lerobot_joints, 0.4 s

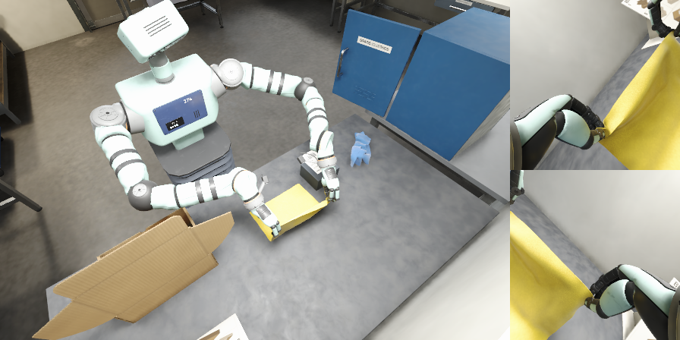R joints 81 20 -72 78 57 -85 105, 593 56 138, 18 7 -98, 98 2 18, 0, tips 14 36 102, 18 47 104, 4 45 104. L joints 50 64 -44 93 70 -52 43, 604 285 136, 19 -10 -98, -95 22 -21, 0, tips 12 -35 103, 17 -45 104, 4 -46 104. Torso joints 295. Base. Camera 884 -138 925, -54 28 -79, 54 84 -7
{"right_j1.pos": 80.6, "right_j2.pos": 19.9, "right_j3.pos": -71.5, "right_j4.pos": 77.5, "right_j5.pos": 56.5, "right_j6.pos": -84.9, "right_j7.pos": 105.3, "right_grip.pos": 0, "right_thumb_x.pos": 13.5, "right_thumb_y.pos": 36.1, "right_thumb_z.pos": 102.5, "right_index_x.pos": 17.7, "right_index_y.pos": 46.8, "right_index_z.pos": 103.8, "right_middle_x.pos": 3.5, "right_middle_y.pos": 45.3, "right_middle_z.pos": 104.1, "left_j1.pos": 49.7, "left_j2.pos": 63.9, "left_j3.pos": -44.5, "left_j4.pos": 92.6, "left_j5.pos": 70.2, "left_j6.pos": -51.7, "left_j7.pos": 43.0, "left_grip.pos": 0, "left_thumb_x.pos": 12.0, "left_thumb_y.pos": -34.7, "left_thumb_z.pos": 102.7, "left_index_x.pos": 17.1, "left_index_y.pos": -45.0, "left_index_z.pos": 104.4, "left_middle_x.pos": 3.6, "left_middle_y.pos": -46.3, "left_middle_z.pos": 103.8, "t1.pos": 295.0, "forward.pos": 0.0, "left.pos": 0.0, "turn_left.pos": 0.0}

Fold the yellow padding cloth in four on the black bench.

{"right_j1.pos": 78.8, "right_j2.pos": 20.4, "right_j3.pos": -72.2, "right_j4.pos": 81.9, "right_j5.pos": 55.0, "right_j6.pos": -87.9, "right_j7.pos": 109.2, "right_grip.pos": 0, "right_thumb_x.pos": 13.9, "right_thumb_y.pos": 39.3, "right_thumb_z.pos": 101.3, "right_index_x.pos": 17.5, "right_index_y.pos": 44.4, "right_index_z.pos": 103.0, "right_middle_x.pos": 3.6, "right_middle_y.pos": 45.4, "right_middle_z.pos": 103.9, "left_j1.pos": 46.1, "left_j2.pos": 65.4, "left_j3.pos": -43.5, "left_j4.pos": 97.4, "left_j5.pos": 65.2, "left_j6.pos": -51.3, "left_j7.pos": 48.0, "left_grip.pos": 0, "left_thumb_x.pos": 13.8, "left_thumb_y.pos": -39.7, "left_thumb_z.pos": 100.9, "left_index_x.pos": 16.8, "left_index_y.pos": -40.5, "left_index_z.pos": 102.6, "left_middle_x.pos": 3.7, "left_middle_y.pos": -45.7, "left_middle_z.pos": 103.6, "t1.pos": 295.0, "forward.pos": 0.0, "left.pos": -0.2, "turn_left.pos": 0.0}
